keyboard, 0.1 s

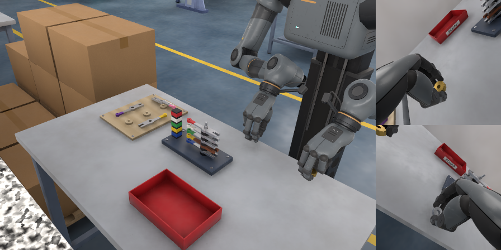R 231 574 830, 1 100 0, -71 0 -71, 18, tips 17 30 123, 25 64 124, 6 65 125, -14 43 56. L 332 543 628, -1 100 0, 82 1 57, 21, tips 17 -27 123, 25 -65 125, 6 -64 125, -14 -42 56. Base. Camera 619, 1 55 84, 100 -2 0

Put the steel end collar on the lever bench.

R> f7 x15 L> x15
